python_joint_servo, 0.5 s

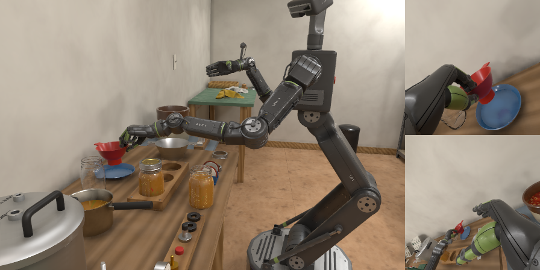R joints 31 23 -3 122 -111 68 -110, 474 -81 385, -1 99 -16, 100 0 -1, 96, tips 15 -12 123, 21 106 124, 4 106 125, -13 107 122, -28 104 102. L joints 30 44 -20 73 5 -32 46, 656 490 113, 52 19 -83, -78 -29 -55, 0, tips 15 -42 124, 24 -54 125, 6 -54 125, -10 -43 56, -22 -42 51. Torso joints 428. Base. Camera -27 1471 500, 34 -90 -27, -93 -36 1
right.servo_j([0.547, 0.403, -0.053, 2.123, -1.930, 1.193, -1.918])
right.gripper.move(0.096)
right.move_thumb(0.015, -0.012, 0.123)
right.move_index(0.021, 0.106, 0.124)
right.move_middle(0.004, 0.106, 0.125)
right.move_ring(-0.013, 0.107, 0.122)
right.move_little(-0.028, 0.104, 0.102)
left.servo_j([0.522, 0.766, -0.357, 1.281, 0.082, -0.562, 0.807])
left.gripper.move(0.000)
left.move_thumb(0.015, -0.042, 0.124)
left.move_index(0.024, -0.054, 0.125)
left.move_middle(0.006, -0.054, 0.125)
left.move_ring(-0.010, -0.043, 0.056)
left.move_little(-0.022, -0.042, 0.051)
torso.move(0.428)
base.move(0.000, 0.000, 0.000)

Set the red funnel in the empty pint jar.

right.servo_j([0.548, 0.404, -0.053, 2.123, -1.930, 1.193, -1.918])
left.servo_j([0.654, 0.950, -0.359, 1.362, 0.323, -0.822, 0.739])
left.move_thumb(0.018, -0.061, 0.115)
left.move_index(0.022, -0.043, 0.120)
left.move_middle(0.005, -0.045, 0.120)
left.move_ring(-0.010, -0.044, 0.056)
